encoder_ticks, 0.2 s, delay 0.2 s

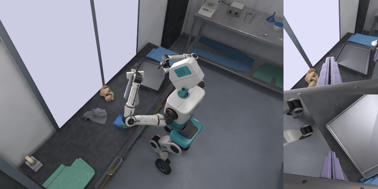R joints 105 49 -85 110 105 -109 1, 395 -236 182, -6 -11 -99, 88 -47 0, 1. L joints 115 54 -57 102 101 -81 20, 484 158 495, 65 -54 -53, -63 -77 1, 3. Torso joints 254. Base. Camera -284 1030 1639, 38 -50 -78, -75 -65 6
3238,2602,1079,3303,3242,813,2062,1,3356,2660,1399,3211,3198,1125,2280,3,254,0,0,2048

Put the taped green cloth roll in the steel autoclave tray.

3238,2606,1080,3306,3242,813,2062,5,3357,2657,1398,3209,3197,1124,2281,0,254,0,0,2137
